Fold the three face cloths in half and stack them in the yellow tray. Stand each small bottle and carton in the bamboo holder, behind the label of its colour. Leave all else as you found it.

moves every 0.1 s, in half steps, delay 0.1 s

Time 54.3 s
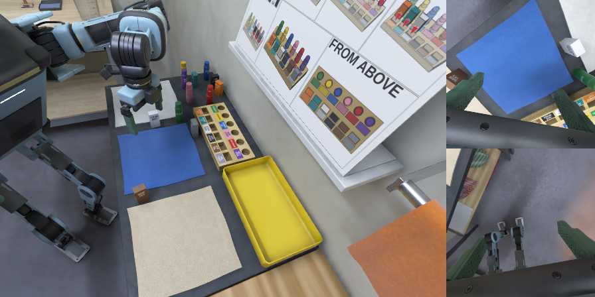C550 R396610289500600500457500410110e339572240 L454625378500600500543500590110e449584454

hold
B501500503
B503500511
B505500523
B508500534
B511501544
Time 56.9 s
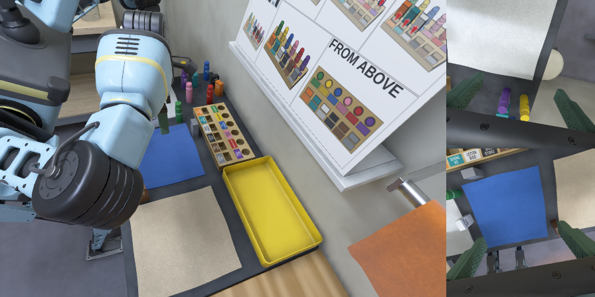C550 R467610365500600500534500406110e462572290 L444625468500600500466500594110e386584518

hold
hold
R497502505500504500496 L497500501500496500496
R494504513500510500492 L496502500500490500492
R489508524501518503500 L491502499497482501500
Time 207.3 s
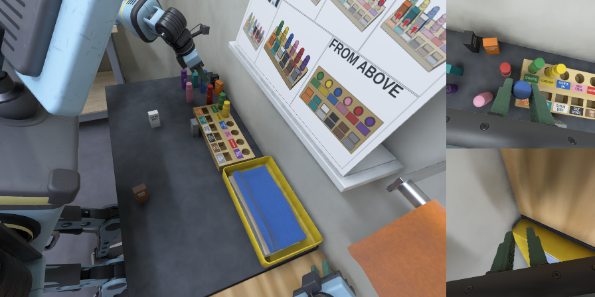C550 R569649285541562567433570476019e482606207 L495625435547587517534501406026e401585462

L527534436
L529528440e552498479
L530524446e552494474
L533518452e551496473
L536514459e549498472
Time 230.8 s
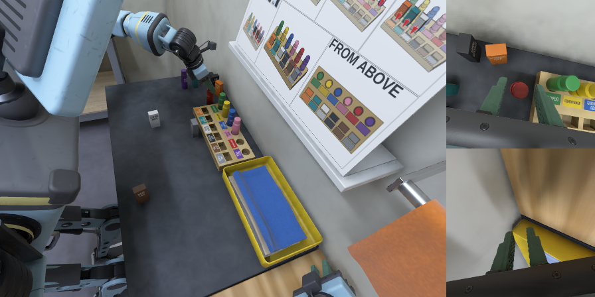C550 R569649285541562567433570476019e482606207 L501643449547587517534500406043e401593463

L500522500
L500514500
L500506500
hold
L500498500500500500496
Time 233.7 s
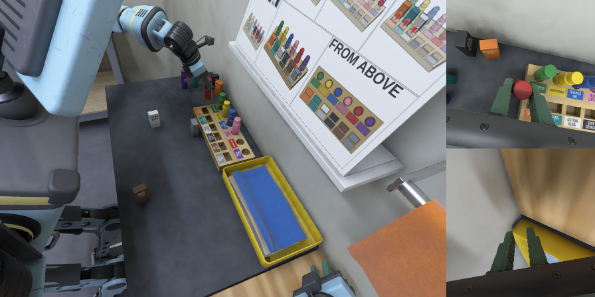C550 R569649285541562567433570476019e482606207 L499635440547587517534500406026e402590463

L521502430e549484479
L526502431
L526500431
L526500431
L527502432
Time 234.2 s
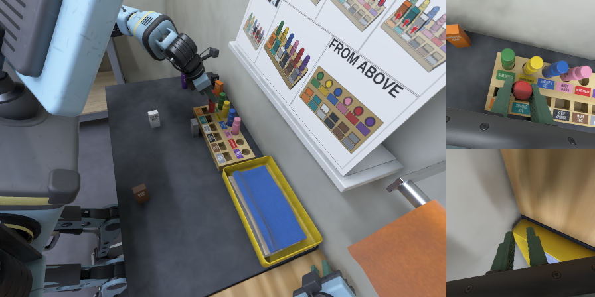C550 R569649285541562567433570476019e482606207 L504635420547587517534500406026e415587457

L527502432
L527500432e554490461
L529500433e551484457
L528500435e549490458
L529502440
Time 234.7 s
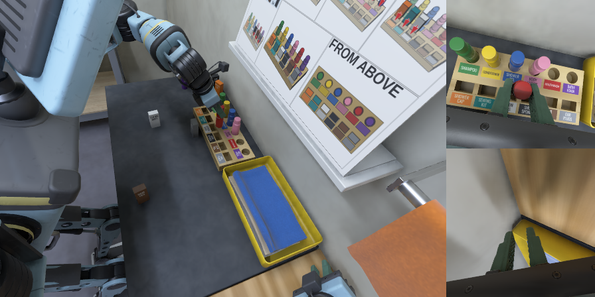C550 R569649285541562567433570476019e482606207 L511635401547587517534500406026e430585447

L531504448
L531504456
L528502463
L522502474
L514502485501500498500
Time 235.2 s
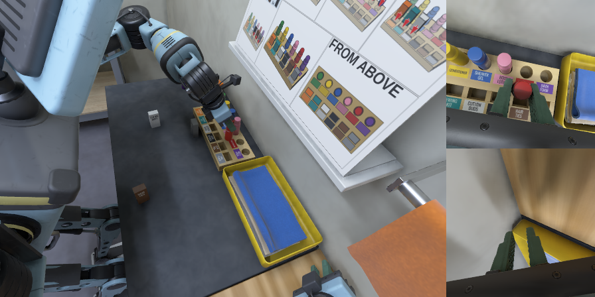C550 R569649285541562567433570476019e482606207 L519636388547587517534500406026e441585436

L507500493
hold
hold
hold
L502500501
L505500503
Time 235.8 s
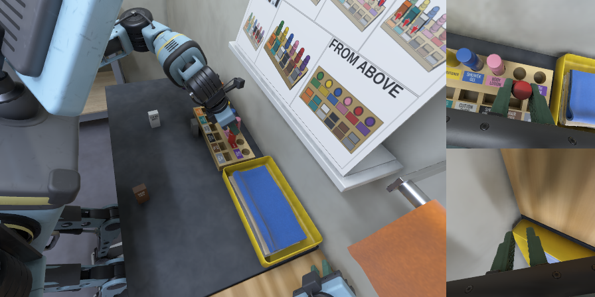C550 R569649285541562567433570476019e482606207 L521636385547586517534500406026e443585434

L509502504
L509502504
L509500504
L511500502
L512502503
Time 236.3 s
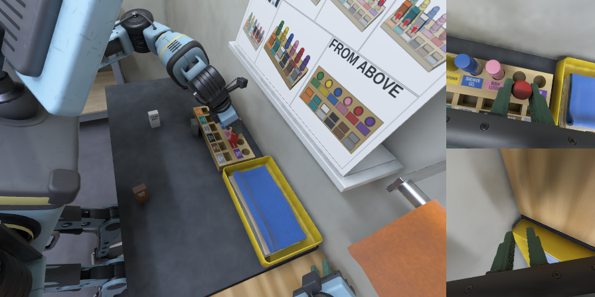C550 R569649285541562567433570476019e482606207 L524636387547586517534500406026e444586433

L511502505
L509502504
L511500502
L511500502
L509502504
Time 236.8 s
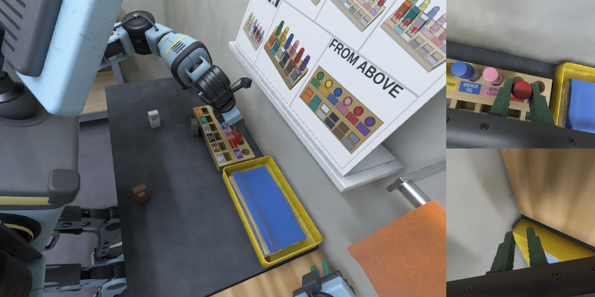C550 R569649285541562567433570476019e482606207 L527637387547586517534500406026e445586432

L511502505
L511502505
L509502504
L508506503502500501500
L504508500
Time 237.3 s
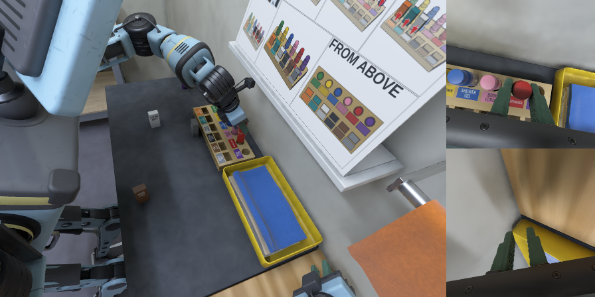C550 R569649285541562567433570476019e482606207 L530638389547587517534500406026e446587431

L500510500
L500510500
L500510500
L500510500
L500512500
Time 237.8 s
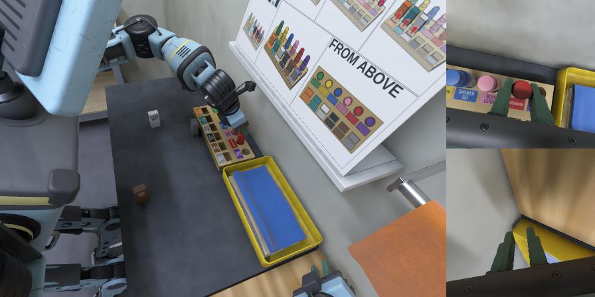C550 R569649285541562567433570476019e482606207 L530640388547587518534501406026e446589430

L500512500e501500503
L500510500e499498502
L500508500
L500510500
L500510500
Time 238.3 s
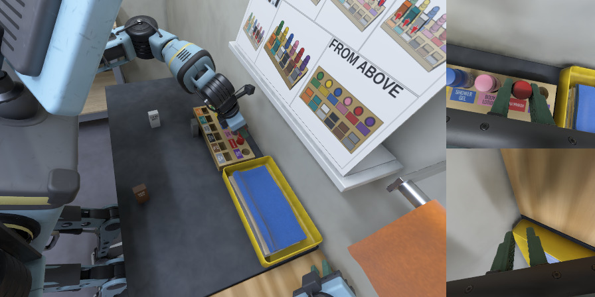C550 R569649285541562567433570476019e482606207 L530643389547587518534501406026e447589430

L500508500
L500506500
hold
L500502500
L500504500
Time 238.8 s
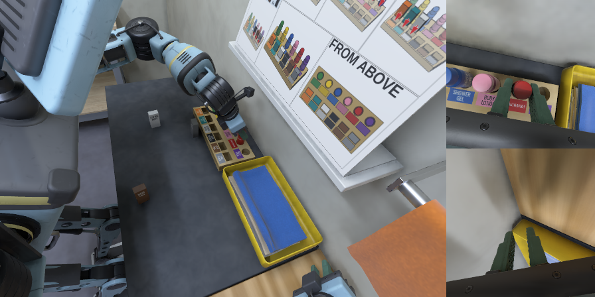C550 R569649285541562567433570476019e482606207 L530645389547587518534501406026e447590430

hold
L500506500
hold
L500500500
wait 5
L500500500500500500510
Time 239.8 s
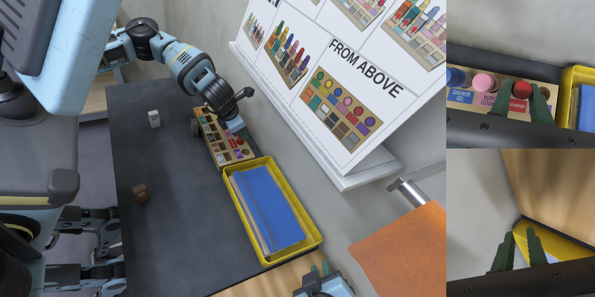C550 R569649285541562567433570476019e482606207 L530645389547587518534501406026e447590431

L500500500499502502506
hold
L500500500500500500500
hold
hold
L500496500
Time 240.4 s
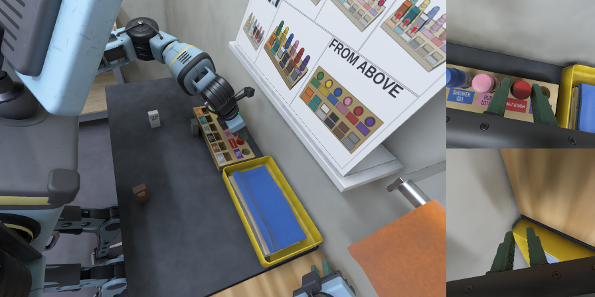C550 R569649285541562567433570476019e482606207 L530645389547587517533501406032e447590431

L500490500
L498480499
L497474501
L497470501
L497468501498498499500
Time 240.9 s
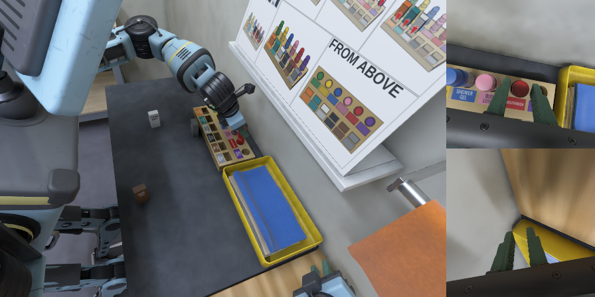C550 R569649285541562567433570476019e482606207 L529641388547587517533501406032e446589431

L494464501
L490462505
L480468516
L472476532
L465486547
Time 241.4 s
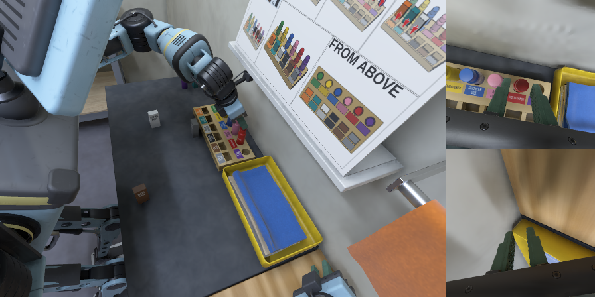C550 R569649285541562567433570476019e482606207 L527632390547587517534500406032e444584433

L460496558
L457500563e449496550
L456500565500500500504
L457500563
L457502563
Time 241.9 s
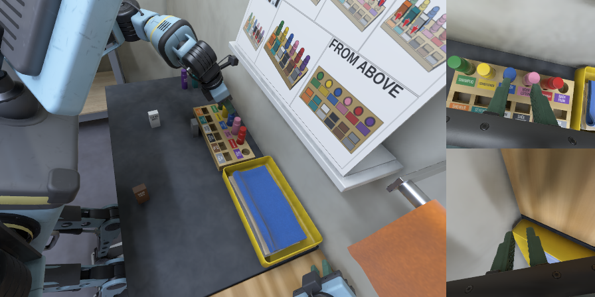C550 R569649285541562567433570476019e482606208 L516630406547586517534500406035e431584446

L459502564
L458502566
L457500563
L457500563e438504529
L459500564
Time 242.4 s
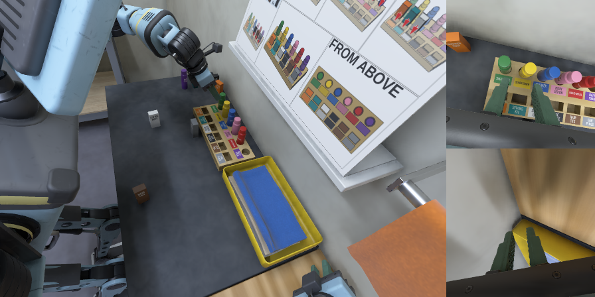C550 R569649285541562567433570476019e482606208 L504630424547586517534500406036e414587458

L459500564
L457502563
L457502563
L459500564
L459500564
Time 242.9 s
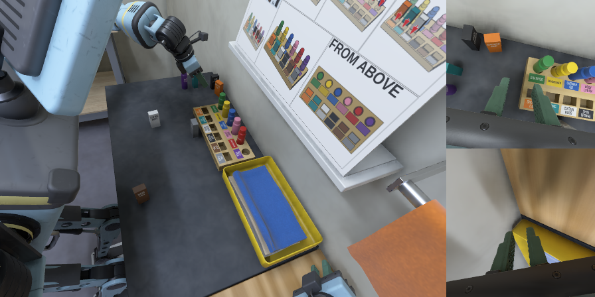C550 R569649285541562567433570476019e482606207 L492630441547587517534500406036e396590464

L459500564
L459502564e442508505
L458502566500500500500
L459500564500500500507
L460502562500500500500
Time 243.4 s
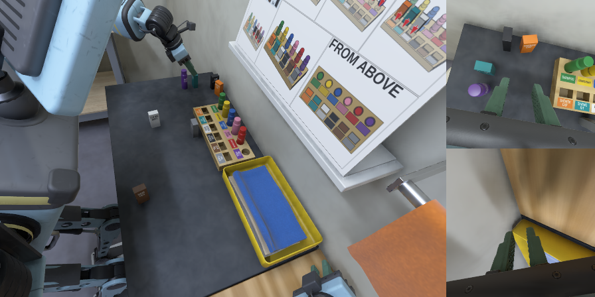C550 R569649285541562567433570476019e482606207 L481631459547587517534500406036e380594467

L462504559
L471510545
L481516530
L490518515
L498516503
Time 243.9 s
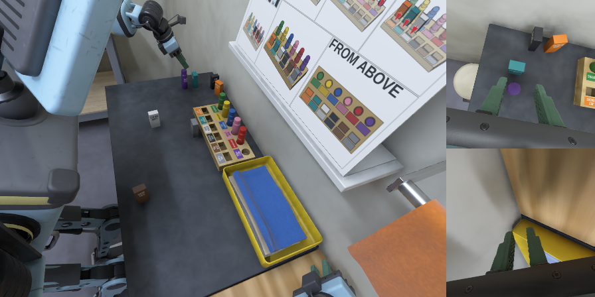C550 R569649285541562567433570476019e482606207 L472633473547587517534500406043e369597466

hold
L500502500
hold
hold
L500504500
L500510500
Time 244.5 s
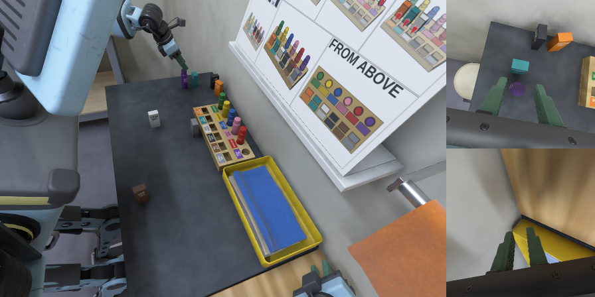C550 R569649285541562567433570476019e482606207 L471635474547587517534500406043e369598466

L499520502
L499526502
L499530502
L500530500
L500532500
